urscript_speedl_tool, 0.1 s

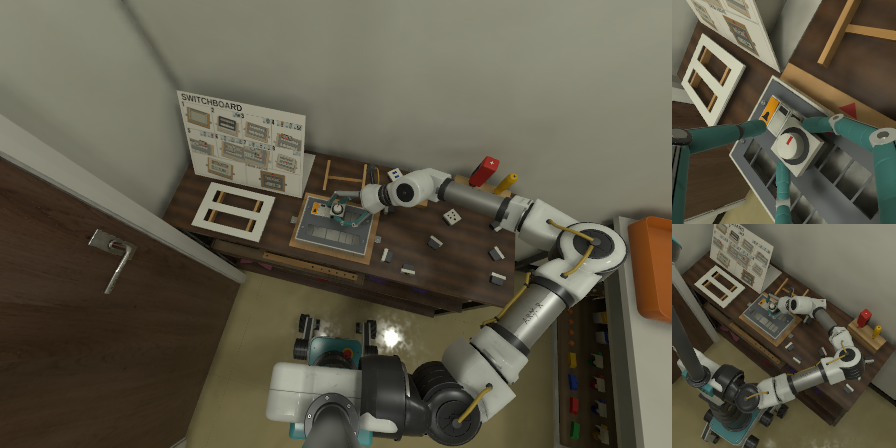R -4 847 382, -66 74 16, 71 68 -18, 45, tips 0 -28 199, 26 14 200, -26 14 200. Base. Camera 953, 0 93 36, 100 0 0

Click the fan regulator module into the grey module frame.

speedl(in_tool([0.000, 0.000, 0.000, 0.00, 0.00, 0.00]), a=5)
rq_move(211)
set_thumb([0.000, 0.000, 0.000])
set_index([0.000, 0.000, 0.000])
set_middle([0.012, 0.004, -0.010])
set_base([0.000, 0.000, 0.00])
